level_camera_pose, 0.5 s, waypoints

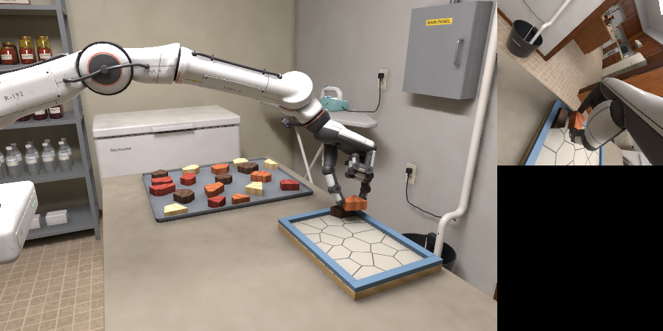R 250 360 824, 8 94 -33, 97 1 26, 24, tips 20 35 176, 21 97 178, 9 63 90, -14 60 81, -31 59 73. Base. Camera 1283, -1 32 95, 100 2 0
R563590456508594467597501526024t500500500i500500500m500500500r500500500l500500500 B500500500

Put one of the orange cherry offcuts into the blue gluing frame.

R563592455508594467597499523009t500507498i501494499r499500500l501500500
